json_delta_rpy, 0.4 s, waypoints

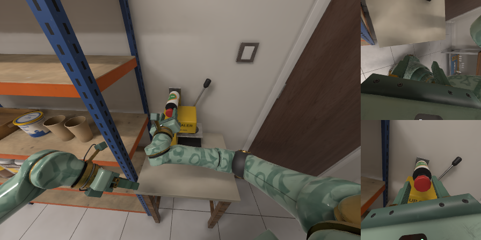R 593 -149 335, 90 -44 1, -39 -79 47, 54. L 399 59 226, -6 -62 -78, -66 -56 50, 58. Base. Head -22 38. Camera 162 -32 647, 73 -29 -62, -37 -93 0

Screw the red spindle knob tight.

{"right": {"position": {"x": 0.0, "y": 0.0, "z": 0.2}, "rotation": {"roll": -49.6, "pitch": 20.3, "yaw": -9.9}}, "left": {"position": {"x": 0.4, "y": -0.5, "z": 0.0}}, "base": {"forward": 0.2, "left": 0.1, "turn_left": 0.1}, "head": {"pan": 0.1, "tilt": 0.0}}
